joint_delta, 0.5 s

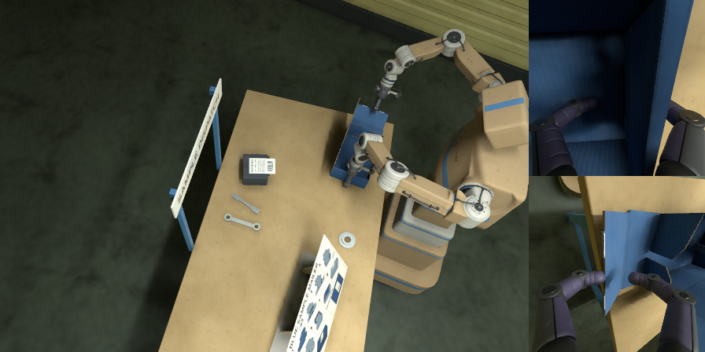R joints 98 46 -114 88 -48 25 48, 443 -245 856, 3 49 -87, -1 87 49, 29, tips 0 -23 130, 0 22 131. L joints 94 0 -114 65 -70 10 67, 443 116 802, 0 4 -100, 0 100 4, 46, tips 0 33 130, 0 -30 130. Torso joints 462. Base. Camera 556 1094 2525, 13 -43 -89, -92 -38 6

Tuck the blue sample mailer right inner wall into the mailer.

R450575542547600511464496t500504499i500500500 L493487491484500501498518t500500500i500482507 B500500500
